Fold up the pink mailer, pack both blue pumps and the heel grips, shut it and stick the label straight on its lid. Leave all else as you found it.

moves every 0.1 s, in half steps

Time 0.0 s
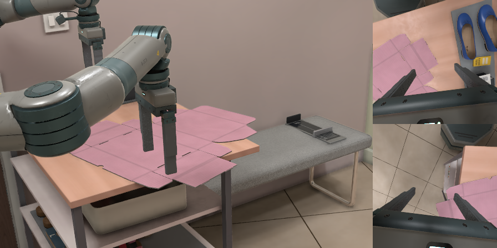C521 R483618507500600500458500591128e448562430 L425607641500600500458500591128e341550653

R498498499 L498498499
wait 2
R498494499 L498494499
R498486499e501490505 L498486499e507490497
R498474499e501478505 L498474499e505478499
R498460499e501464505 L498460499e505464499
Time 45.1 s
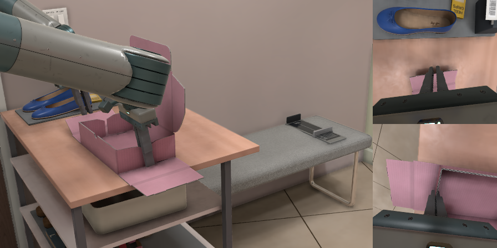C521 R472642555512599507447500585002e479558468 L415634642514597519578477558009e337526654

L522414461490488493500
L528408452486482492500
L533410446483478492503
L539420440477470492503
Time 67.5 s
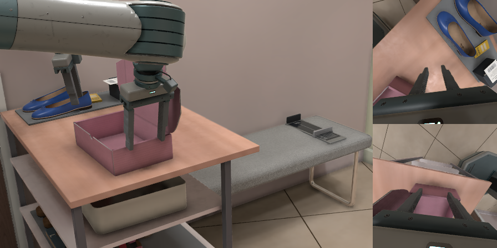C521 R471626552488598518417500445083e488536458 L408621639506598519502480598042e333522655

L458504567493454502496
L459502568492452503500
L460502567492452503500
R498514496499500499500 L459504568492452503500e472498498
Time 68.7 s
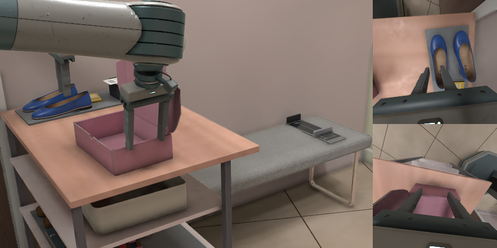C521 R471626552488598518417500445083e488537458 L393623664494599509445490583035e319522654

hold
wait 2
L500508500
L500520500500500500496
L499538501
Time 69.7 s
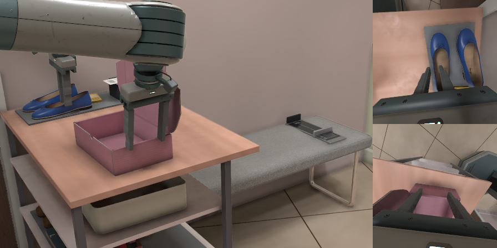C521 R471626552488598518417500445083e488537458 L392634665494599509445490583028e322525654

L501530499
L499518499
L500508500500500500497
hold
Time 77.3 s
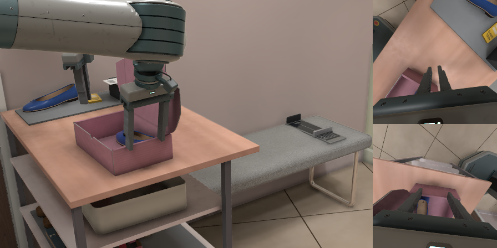C521 R471626552488598518417500445083e488536458 L417619629502600510515490598019e343521654

L421496609501456501505
L425500608501454501500
L429504606501454501507
L432508603500452500500
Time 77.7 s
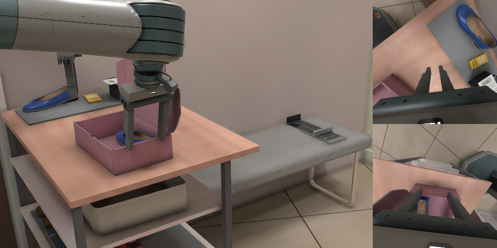C521 R471626552488598518417500445083e488536458 L404619648499600510489490599026e326521655

L434510602500452500503
L434510602501452501500e450498495
L435510600501454501503e462500495
L435508600501454501500e469498496
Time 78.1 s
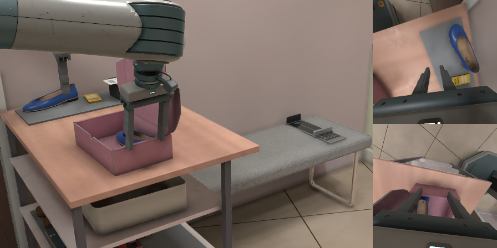C521 R471626552488598518417500445083e488536458 L392621665496600509462490592032e317521654

L435510600501454501503
L439508596501454501500
L444508587501458501500
L455506567501468501500
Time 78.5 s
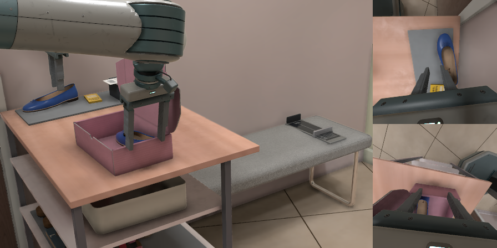C521 R471626552488598518417500445083e488536458 L382623682493600507439490578035e312522653

L469504545500478500500
L483500525
hold
hold
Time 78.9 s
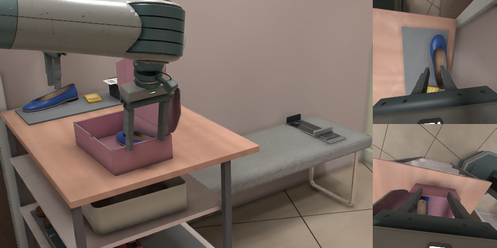C521 R471626552488598518417500445083e488536458 L378624688493600506431491572035e311522653

hold
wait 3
L503498497
hold
hold
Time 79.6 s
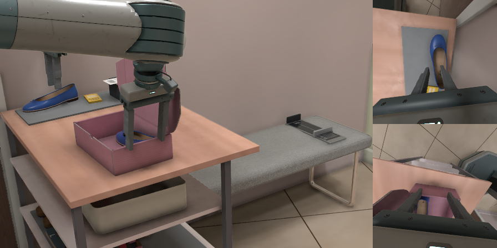C521 R471626552488598518417500445083e488536458 L378624688493600507431490572035e311522653

L500498497
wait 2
L500506497
L499518499503500500496
L499536499
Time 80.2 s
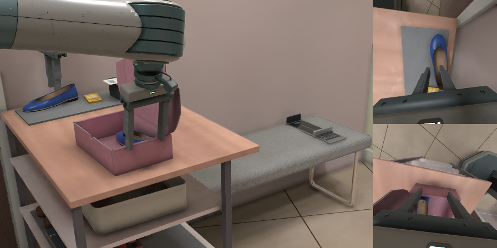C521 R471626552488598518417500445083e488536458 L378626688493599507431490572031e311522653

L497550497503500500496
L498552496
L500550497
L501538499
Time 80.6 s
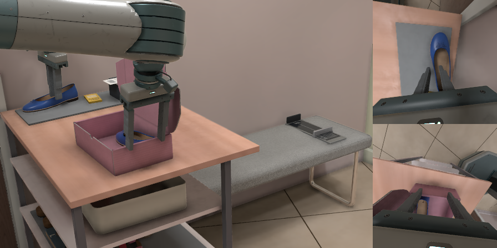C521 R471626552488598518417500445083e488536458 L378635688493599508431489572028e314525653

L499530499
L499516499
L499508499500500500497
L501500499500500500497
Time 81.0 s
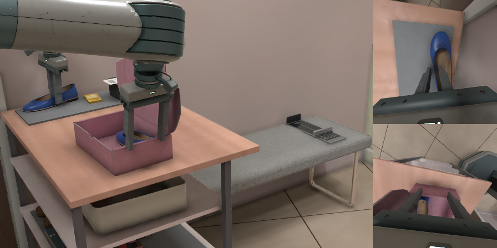C521 R471626552488598518417500445083e488536458 L377638688493599508431489572025e316526653

Le511494502
hold
L501496499501500499475
hold
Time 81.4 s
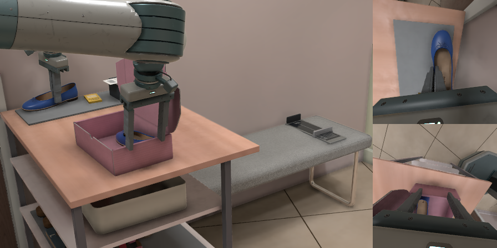C521 R471626552488598518417500445083e488536458 L378638688493599508431489572004e317525653

hold
hold
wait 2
L500486497
L501470496500502500500
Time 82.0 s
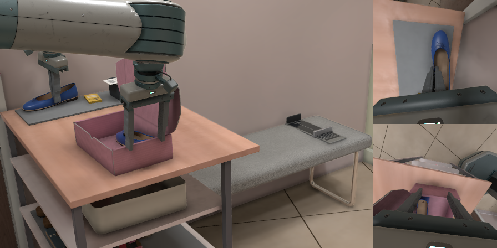C521 R471626552488598518417500445083e488536458 L378637688493599508431489572003e316525653

L506444484500510500500
L513424468500522500500
L525420447501534501500
L532430429500542503500
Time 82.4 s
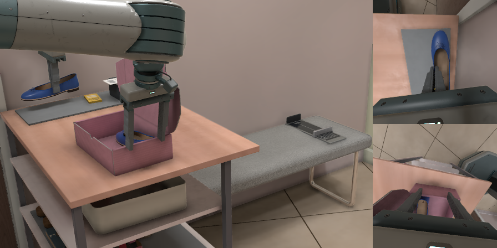C521 R471626552488598518417500445083e488536458 L380626682494599509442489580003e311522653

L540452412499544501500
L545470400499546501500
L546484393500546500500
L549488390500546500500e531496507
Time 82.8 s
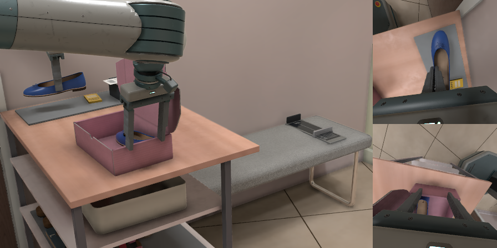C521 R471626552488598518417500445083e488536458 L388621666497599511465489593003e311522653

L548488389500546500500e537494507
L548488389497546500500e547492508
L548490389499546501500
L549490390499546501500
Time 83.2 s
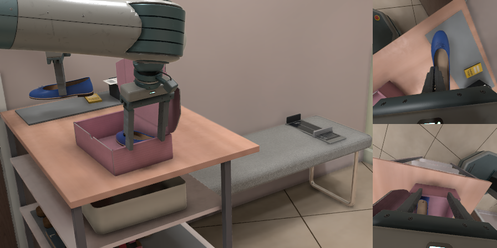C521 R471626552488598518417500445083e488536458 L396619647499599511492489599003e318520654

L551490389500548500500
L551490389499548499500
L553492386499546499500
L560494384499546499500e602502499
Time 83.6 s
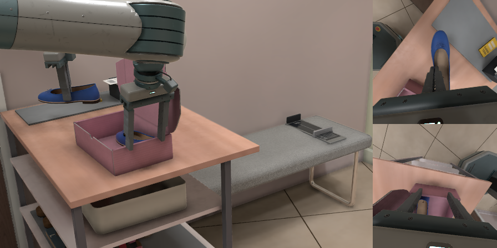C521 R471626552488598518417500445083e488536458 L405618629503599511519489597003e329521655

L567496383500544500500e619500495
L570500382500542500500e627502489
L573502385500540500500e631506482
L573504385500540500500e631506476
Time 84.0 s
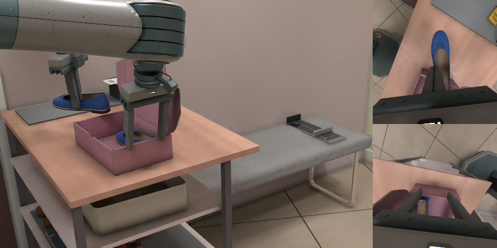C521 R471626552488598518417500445083e488536458 L417618609505599510543489590003e350521653

L574504384500540500500e637506466
L574504384499540499500e634506458
L574504384499540499500
L574502386499540499500
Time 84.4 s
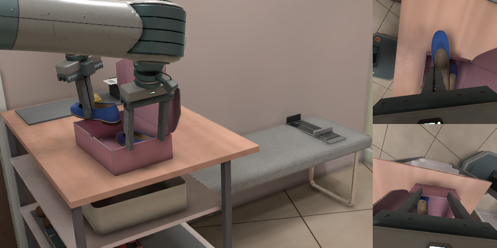C521 R471626552488598518417500445083e488536458 L430619590507599508563489577003e373522647

L570504391500538500500
L564502401500534500500
L550502421500528500500
L533500446499518499500
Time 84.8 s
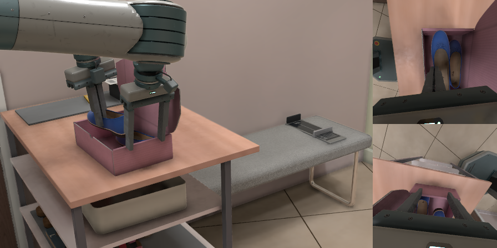C521 R471626552488598519417500445083e488536458 L440620574508599507577489563003e391524637

L517500472499510499500
hold
hold
L499498499
hold
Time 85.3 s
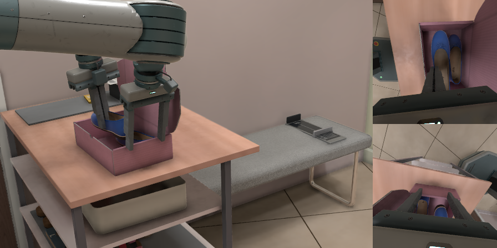C521 R471626552488598518417500445083e488536458 L442620571509599506579489561003e394525635

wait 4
L499500501
hold
hold
hold
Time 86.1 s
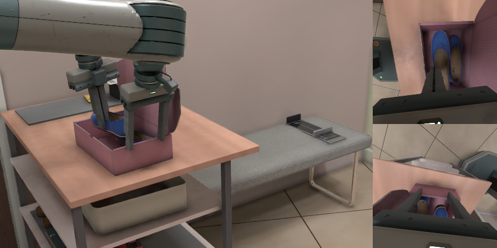C521 R471626552488598518417500445083e488536458 L442620572509599506578489561003e394525635

hold
L499510499500500503500
L499524499497500506500e507508495
L499550499496500507500
L500568497493500507500
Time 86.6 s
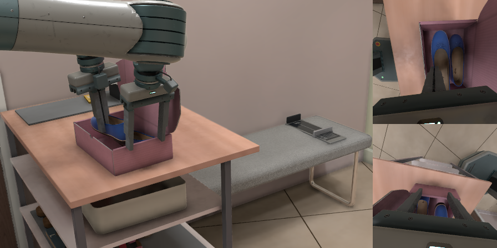C521 R471626552488598519417500445083e488536458 L441624572506600505579492561003e394526635

L500576497
L499572499
L500556500
L499538499
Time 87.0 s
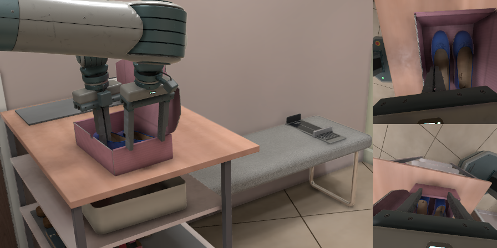C521 R471626552488598518417500445083e488536458 L441637572504600502579496561003e395535633

L500520500
L499508499500500500511
hold
hold
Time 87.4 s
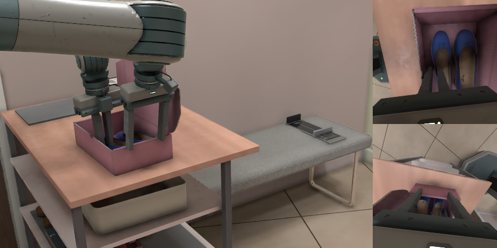C521 R471626552488598518417500445083e488536458 L441639571504600502579496561014e395536633

L500500500
hold
hold
L500486500500500500503
L499470501500500500506
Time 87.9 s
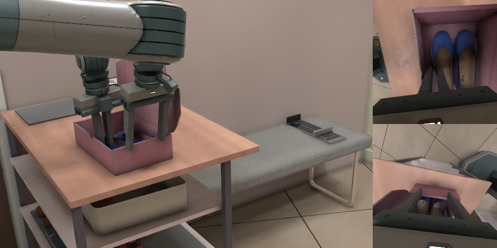C521 R471626552488598518417500445083e488536458 L441638572504600502579496561020e395536633

L493440507500492500500
L484420520500484500500e476448524
L469414545499472501500e452442537
L453426571499464501500e423450551
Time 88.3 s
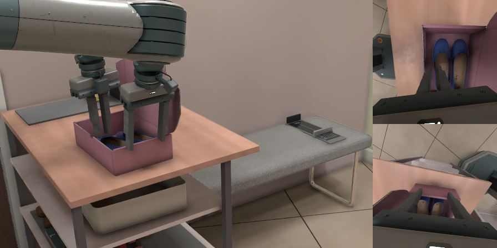C521 R471626552488598519417500445083e488536458 L438626576503600503572496569020e391529637

L439450590499460501500e399464559
L431470605499462501500
L424484612499464501500
L424490615499466501500
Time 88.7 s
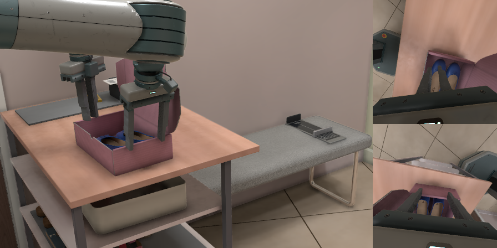C521 R471626552488598518417500445083e488536458 L427621594503600502555497584020e371524647

L424492615500466500500
L426492614500468500500e371486531
L424490612500468500500
L427490612499466501503
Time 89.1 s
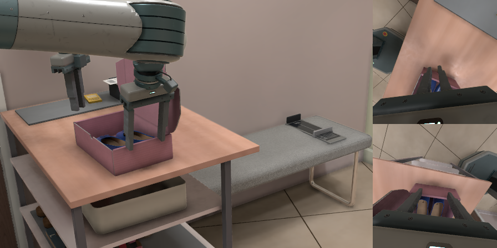C521 R471626552488598518417500445083e488536458 L414619614503600502538497593020e348522654

L430490615500466503500
L437492619500466503510
L454496624501466501500
L474500628500466500514
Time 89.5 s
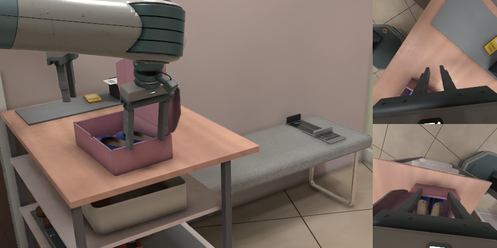C521 R471626552488598518417500445083e488536458 L404618634501600501518498598046e328521655

L493502632500466500500e476494500
L504504634500468500514
L510504637501468501500
L511506635501468501514
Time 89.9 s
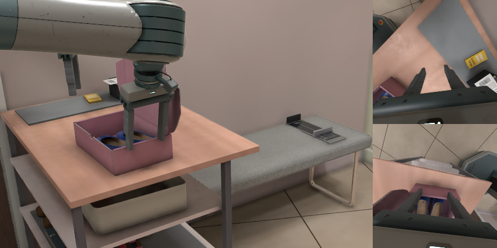C521 R471626552488598518417500445083e488536458 L405619657501600501499499600074e324521654

L511506635501468501500
L513506634500468500514
L513504634501468499500
L511506633501468499511e559506500
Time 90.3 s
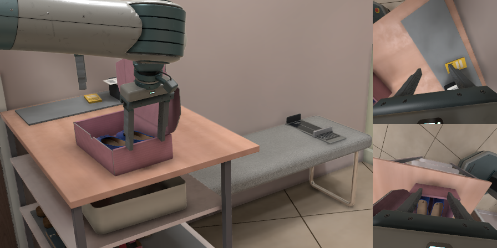C521 R471626552488598518417500445083e488536458 L406621681500600500480500598100e330522655

L511504627503470500500e569508499
L512504617503472500504
L509502590501478501500
L507502561501484501500
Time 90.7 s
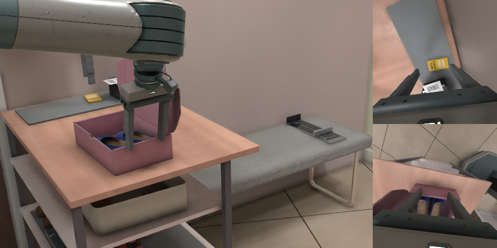C521 R471626552488598518417500445083e488536458 L408622700500600499465501594104e341524654

L504500531
hold
hold
L501498499
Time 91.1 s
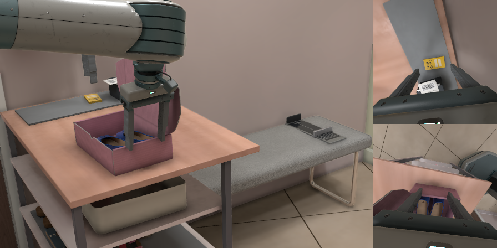C521 R471626552488598518417500445083e488536458 L408622702500600500463500593104e344525654

hold
hold
L500510497
L498526496
L498550496501498499500
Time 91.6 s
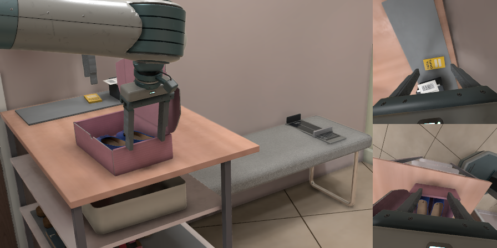C521 R471626552488598518417500445083e488536458 L408624702500600500463500593104e345526654

L498570496501498499496
L498578496
L500574497
L500556497
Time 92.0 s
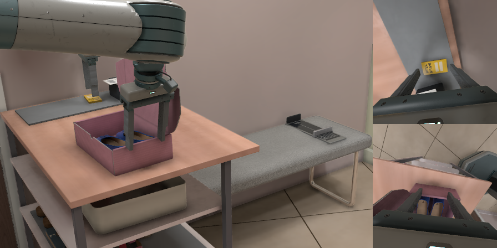C521 R471626552488598518417500445083e488536458 L408636702500600500462500592100e348533653

L499538499
L500520497
hold
hold
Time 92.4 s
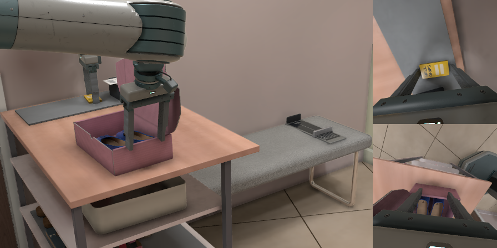C521 R471626552488598518417500445083e488536458 L408641702500600500462500592100e349536652

hold
hold
hold
L499496499
hold
L500496497
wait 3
L500498497500500500497
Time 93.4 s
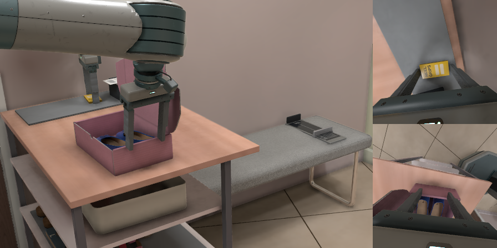C521 R471626552488598518417500445083e488536458 L408641702500600501462500592100e349536652

hold
L500498497500500500497
hold
L499496499500500500497
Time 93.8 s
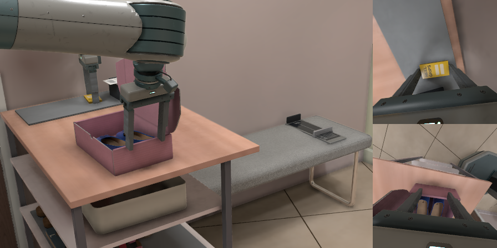C521 R471626552488598518417500445083e488536458 L408641702501600501462500592094e349536652

hold
L499496499500500500497
hold
hold
hold
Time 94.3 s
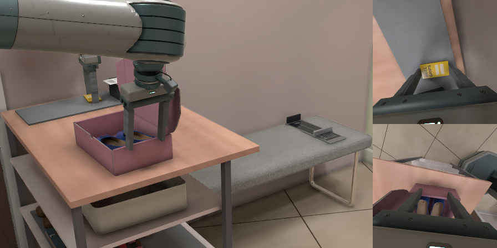C521 R471626552488598518417500445083e488536458 L408641702501600500462500592089e349536652

L500486497
L500470497e500482503
L494442495e482464508
L490416488e465450511
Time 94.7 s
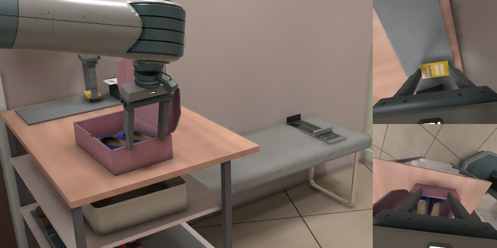C521 R471626552488598518417500445083e488536458 L408635702501600501462500592089e348533653

L486402465500498500500e442442512
L488404440
L495432408500496500500
L502462385499496501500
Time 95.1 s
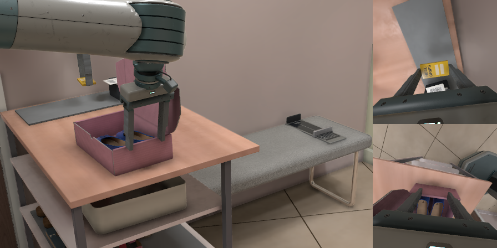C521 R471626552488598518417500445083e488536458 L406621691501600501460499592089e336523655

L509484369499494501500
L510492365497494500500
L511494364499494499500e486492501
L511496364499494499500e494494500
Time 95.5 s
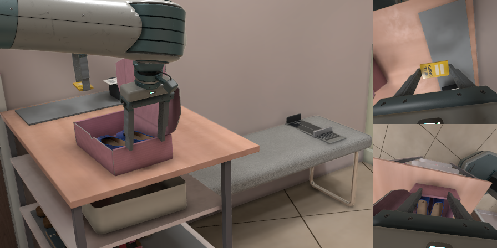C521 R471626552488598518417500445083e488536458 L408620669501600501457499590089e329521655

L513496362e507490501
L511496364497496500500e514500499
L516494365497494500500e527502500
L520496366e541504500
